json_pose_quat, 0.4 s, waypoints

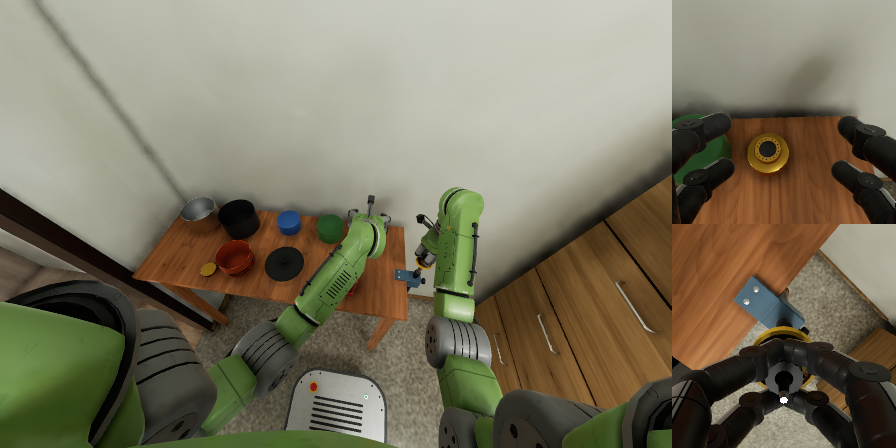R 517 -229 948, 0 0 -100, 67 -74 0, 0, tips 19 -4 145, 18 5 145, -18 3 144, -18 -5 144. L 601 -25 1014, 78 -5 -62, -6 -100 0, 73, tips 18 45 147, 18 -45 147, -18 -45 146, -18 44 146. Base. Head 9 52. Camera 108 10 1595, 61 9 -78, 15 -99 0
{"right": {"position": [0.517, -0.229, 0.948], "rotation": [0.002, -0.932, -0.362, 0.000], "gripper": 0.000, "thumb": [0.019, -0.004, 0.145], "index": [0.018, 0.005, 0.145], "middle": [-0.018, 0.003, 0.144], "ring": [-0.018, -0.005, 0.144]}, "left": {"position": [0.601, -0.025, 1.014], "rotation": [0.015, 0.899, -0.027, 0.436], "gripper": 0.073, "thumb": [0.018, 0.045, 0.147], "index": [0.018, -0.045, 0.147], "middle": [-0.018, -0.045, 0.146], "ring": [-0.018, 0.044, 0.146]}, "base": [0.000, 0.000, 0.000], "head": [0.150, 0.900]}

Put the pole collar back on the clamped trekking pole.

{"right": {"rotation": [0.003, -0.744, -0.668, 0.002], "gripper": 0.019, "thumb": [0.019, -0.017, 0.147], "index": [0.018, 0.018, 0.147], "middle": [-0.018, 0.018, 0.147], "ring": [-0.018, -0.016, 0.147]}, "left": {"ring": [-0.018, 0.045, 0.146]}, "head": [0.148, 0.900]}
